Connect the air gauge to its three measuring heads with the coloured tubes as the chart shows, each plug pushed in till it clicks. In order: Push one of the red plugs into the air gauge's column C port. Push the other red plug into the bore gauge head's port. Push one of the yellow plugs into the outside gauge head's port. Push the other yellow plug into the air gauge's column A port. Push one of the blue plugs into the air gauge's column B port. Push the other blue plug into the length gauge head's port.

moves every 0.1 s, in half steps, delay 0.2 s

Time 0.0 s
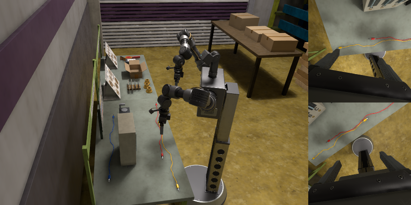C532 R550737692500600500519500598110e564654755 L519761583500600500519500598110e565675544

hold
R500494500 L500494500
R500480500e500482500 L500480500e500482500
R501462502e500464500 L500462500e500464500
R501450502e501452502 L501450502e501450502
R501446502e506450501 L501446502e504448502
R500450500e504452499 L501448502e503452500
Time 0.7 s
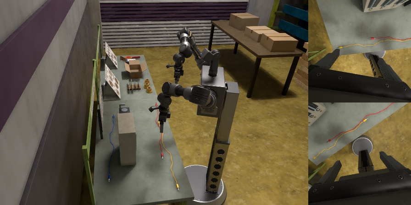C532 R550731692500600500519500598110e564648755 L519754583500600500519500598110e565668544

R500458500e499456498 L500456500e499458498
R500474500e492466499 L500474500e495466496
R500490500
hold
L500500500
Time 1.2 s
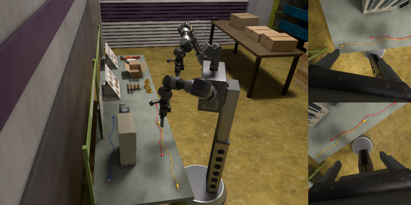C532 R550722692500600500519500598110e564639755 L519746583500600500519500598110e565659544

hold
hold
hold
B498500508
B494500523
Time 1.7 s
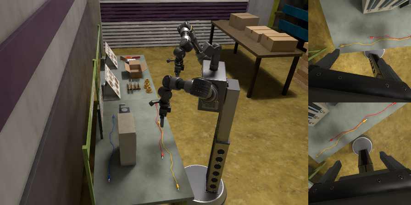C532 R550722692500600500519500598110e564639755 L519746583500600500519500598110e565659544

B489500541
R507498492 L508498494 B486499555
L511498492 B483499564
B482499567
B482499566
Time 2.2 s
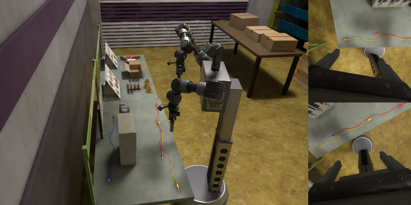C532 R553722679500600500504500600110e558639743 L540746567500600500504500600110e592659535

B485499558
B488499545
B492500528
L494500505 B497500511
R494500505 L492500503
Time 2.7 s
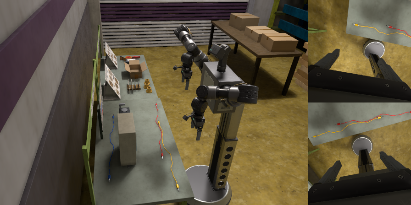C532 R562722664500600500485500599110e554639728 L571746551499600500485500599110e627660530

hold
hold
hold
hold
hold
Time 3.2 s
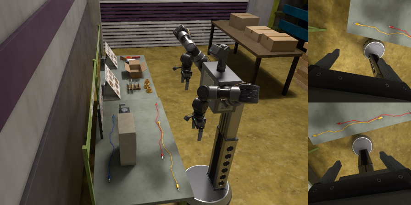C532 R561722665500600500484500599110e554639728 L570746552500600500484500599110e627659530

hold
R497502500
hold
hold
hold
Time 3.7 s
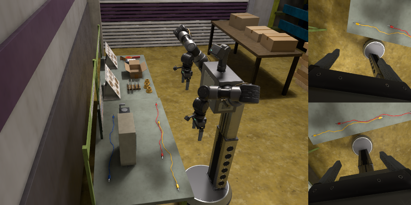C532 R561722665500600500484500599110e554639728 L570746552500600500484500599110e627659530

Le500486510
Le502474519
R500500500499502498460 L497500500501500502460e503470523
R491504492492514489460 L485510494502496509460e511498502
R483508481480528477460 L468522481506490518460e519532475
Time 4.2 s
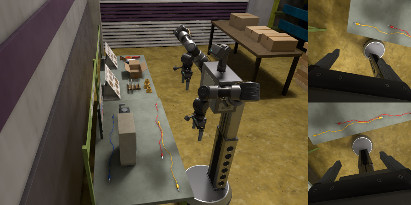C532 R562722664500600500485500599110e554639728 L570746551500600500484500599110e627655533

R469514469472546463460 L450538468510484530460
R457516463469558456460 L434548457512480539460
R443520465470568450465 L428556452513474543463
R435522471473572448500 L426558449513470543500
R428528482478574444500 L428562449513466543500
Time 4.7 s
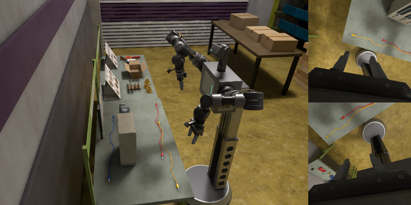C532 R553725657525593473528519594042e536658741 L558755543474596506472486595044e634672523

R426534491482574446500 L434564452510464540500
R418542497483576445500 L436572456509462538500
R414546503486574445500 L438576459508460534500
R409554509489574443500 L442584464510458530500
R408558515492574443500e499606568 L448586472509458526500e502676506
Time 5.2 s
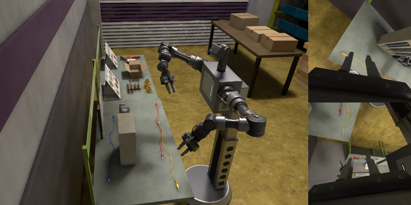C532 R534734655536571439585503553036e524689760 L541772531443582502453465581036e639705514

R409564522492574443500 L452588484509460521500e492674519
R406568529492574443500 L455592494509460518500e485654529
R407572536490574444500 L461594505508460514500
R404574543489574443500 L467596515507460510500
R406576549489574443500 L469592529508462507500
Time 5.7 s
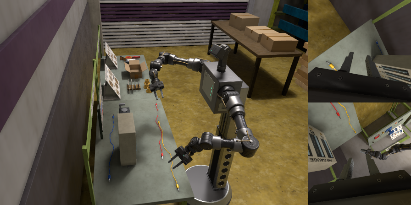C532 R510751660519551416591458495036e526715776 L530795527431572487436449558036e638744518

R406574552488574444500 L472592536508466504500
R407570556484576447500 L475588547507468500500
R409566562481576449500 L478582554506470498500
R409560569477578450500e543560537 L480576566506472495500
R410556576474578452500 L483572573505474494500
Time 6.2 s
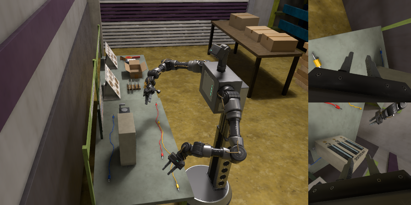C532 R487769674483540410543420457036e536736788 L523817537436572472424445533036e630771533

R412550582469578456500 L486564581505476494500
R414544588466578458500 L489560584504478492500
R420536593463576461500 L491550587503482490500
R426532601459576463500 L492544592503482490500
R436528607456576468500 L494538595503484490500
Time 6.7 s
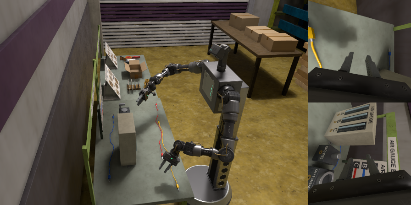C532 R465782695441532426481405474036e546749794 L519833557448577464415449515036e619786548

R443526614453578471500e536540511 L495534599503486488500
R454524618451576475500e534536509 L498524600503488488500
R465524622449574476500e532534506 L499518601502488489500
R477528625447574480500e535536506 L502512602499490488500
R490530628445576481500e534534505 L505506602499492488500
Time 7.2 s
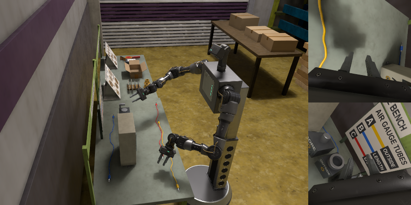C532 R452789724412529463458416534036e555758797 L518841581460582460409458503036e605791562

R503534629445576484500e534532505 L507500598500492487500
R515536629443574485500 L507496592499494488500
R531544627443576488500 L508494580498494491500
R542548624442576489500 L508492567500496493500
R556554613443574491500 L508492554500496493500
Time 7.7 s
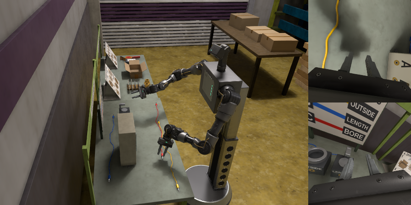C532 R454799757407536508489451586036e565766800 L519841605471585456406467498036e594795578

R568556609442576494500 L508492547500498493500
R580562598444576495500e552538498 L505494529
R586566590444576495500e558546491
R595570578444576495500
R605572566445576497500
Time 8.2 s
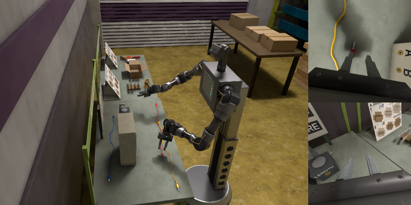C532 R471814784427555541547496588036e578775800 L521839615475586456405471496036e591796585

R612572551446578498500 L502500499
R613570540448576497500
R605566526453570498500
R592558515459562499500
R574544504467550500500
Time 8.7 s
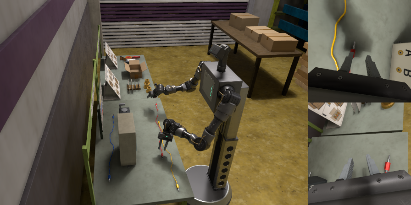C532 R498832798458577548589525537036e597793786 L521839614475586456405471496036e591796585

R560534500473542501500
R536520498484526499500
R513508498
hold
hold
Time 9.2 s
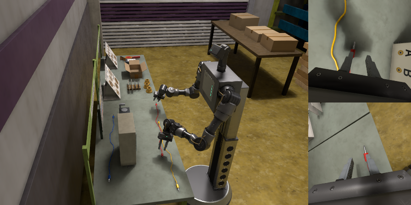C532 R511839798472586542596529503036e603799776 L521839614475586456405471496036e591796585

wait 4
R499498498
hold
hold
hold
R503520498500500490500 L501520502499498488500
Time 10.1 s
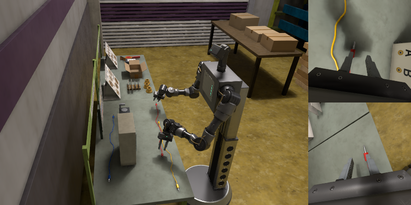C532 R511839798472586542596529504036e602799777 L521839614475586456405471496036e591796585

R503542498500498477500 L504540502499494476500
R503554498501498469500 L505554504501494469500
R504554499503498468500 L504554502503494468500
R506546498501498472500 L507546502503498470500
R506536498500500477500 L507536502502498476500
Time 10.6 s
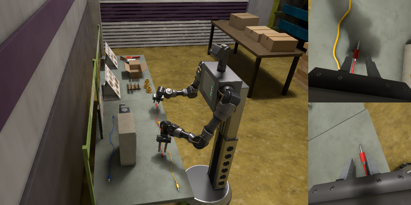C532 R511848798488589543599511505036e595798776 L522849615494589456401489492036e589797595

R504518499500500487500 L506520501500500487500
hold
hold
hold
hold
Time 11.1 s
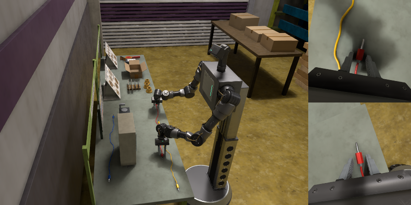C532 R512853798497590544600500505036e591798775 L523853615504590456400500492036e587796600

R499500498500500500473 L500500500500500500473
hold
hold
hold
R502496499500500503500 L500496500501500502500
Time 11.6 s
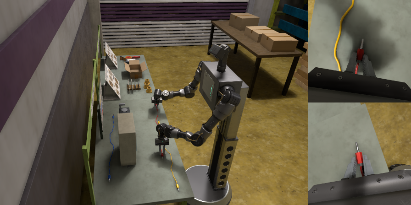C532 R512853798497590544600500505017e590798775 L523853615504590456400500492017e587796600

R499480496498500511500 L497484502500500510500
R495458486498498524500 L494466505497500520500
R484434459497488532500 L487444512497506530500
R479424430497476535500 L480430520499514536500
R471440399497462525500 L472438529502530529500
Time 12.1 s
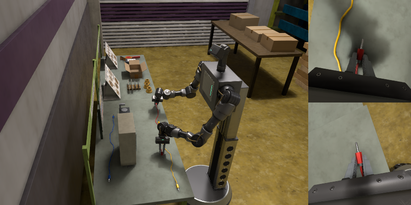C532 R511846794483589542599514508017e597798776 L521847616492589455401488493017e588796596

R467464377497452512500 L464454535501542517500
R462486368500446500500 L458476537500550503500
R462494368501444494500 L457490536499550496500
R465496368502444493500 L459496536498552494500
R469494363502442493500 L462494536498554494500
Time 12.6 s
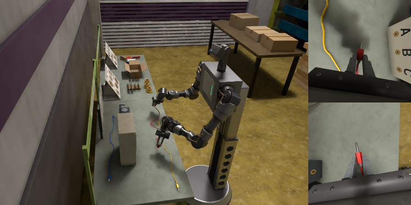C532 R503837766461587529586524545017e598801771 L512837624467587463407476527017e586795591

R469494363504442495500 L463494533497552492500
R468494366505444496500 L464494532495552494500
R468494366505444496500 L461494535495552494500e479488519
R468494369506444495500 L462494536495552494500e476486518
R469496367506444495500 L464494535495552494500
